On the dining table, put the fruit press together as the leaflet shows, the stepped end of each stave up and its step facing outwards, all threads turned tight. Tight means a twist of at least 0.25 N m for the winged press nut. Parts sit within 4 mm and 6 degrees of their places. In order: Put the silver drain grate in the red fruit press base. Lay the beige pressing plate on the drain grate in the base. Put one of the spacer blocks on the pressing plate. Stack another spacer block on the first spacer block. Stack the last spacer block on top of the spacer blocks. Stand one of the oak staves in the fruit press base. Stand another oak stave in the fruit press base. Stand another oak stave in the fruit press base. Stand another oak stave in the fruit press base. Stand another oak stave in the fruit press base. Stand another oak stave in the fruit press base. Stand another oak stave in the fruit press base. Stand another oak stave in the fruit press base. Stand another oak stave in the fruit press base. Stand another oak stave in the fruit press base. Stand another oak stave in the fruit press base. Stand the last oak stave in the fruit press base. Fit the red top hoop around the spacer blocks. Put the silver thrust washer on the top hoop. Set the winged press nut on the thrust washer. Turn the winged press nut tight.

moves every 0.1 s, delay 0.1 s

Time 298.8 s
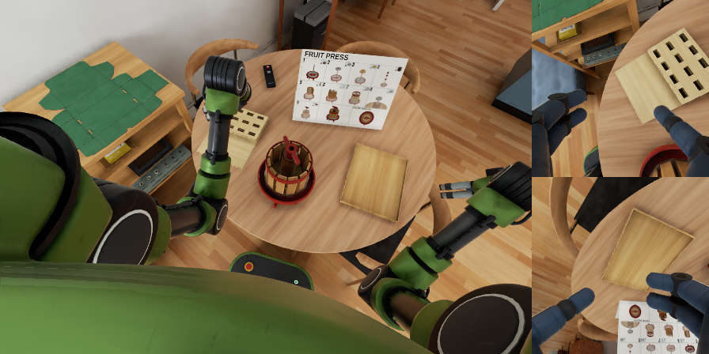C565 R638655311496595532400500490052t500465632i512534633m488534633e571652243 L464645375453586520579531553076t500547646i512454647m488455647e459648292

done
